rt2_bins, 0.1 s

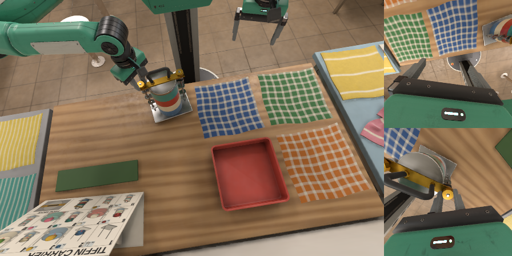R 403 -199 230, -1 0 -100, 73 -68 -1, 26. L 376 207 331, 0 -1 -100, -36 -93 1, 110. Base. Camera 816 -29 763, -36 -1 -93, 14 99 -6

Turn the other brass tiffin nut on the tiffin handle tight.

0 128 128 128 128 128 128 159 128 128 128 128 128 128 0 128 128 128
